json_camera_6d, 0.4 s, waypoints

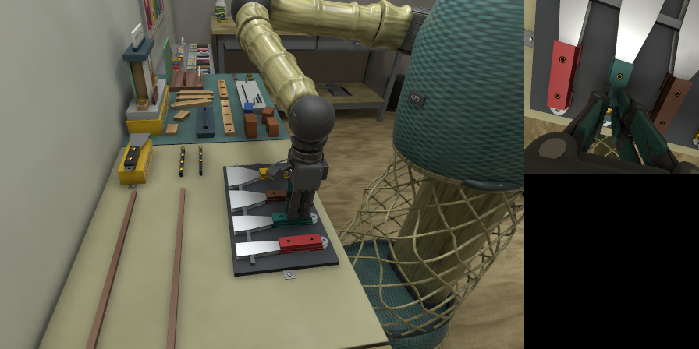R 83 81 698, -5 81 59, -16 -59 79, 12. Base. Camera 523, 4 -81 -59
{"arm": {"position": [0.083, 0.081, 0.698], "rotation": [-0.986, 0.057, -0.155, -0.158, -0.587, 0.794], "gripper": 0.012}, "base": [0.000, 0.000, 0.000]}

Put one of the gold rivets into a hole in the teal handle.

{"arm": {"position": [0.082, 0.082, 0.698], "rotation": [-0.986, 0.057, -0.155, -0.158, -0.588, 0.794], "gripper": 0.027}, "base": [0.000, 0.000, 0.000]}
